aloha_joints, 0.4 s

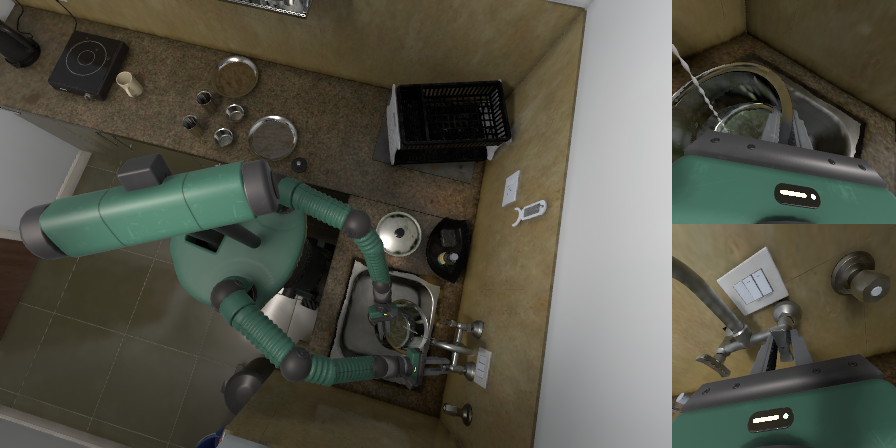R joints 20 70 28 69 136 26 21, 842 -152 242, 91 32 -26, 26 -93 -24, 25. L joints -3 72 24 80 97 20 34, 631 -145 91, 38 -70 -60, -86 -50 4, 15. Torso joints 756. Base. Camera 396 -48 1445, -9 19 -98, 93 37 -1
[-0.053, 1.253, 0.414, 1.390, 1.685, 0.351, 0.598, 0.13, 0.347, 1.219, 0.493, 1.207, 2.376, 0.447, 0.366, 0.22, 0.756, 0.000, 0.000, 0.000]

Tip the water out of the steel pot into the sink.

[-0.054, 1.246, 0.418, 1.398, 1.723, 0.339, 0.548, 0.00, 0.218, 1.141, 0.305, 1.242, 2.574, 0.445, 0.123, 0.00, 0.756, 0.000, 0.000, 0.000]
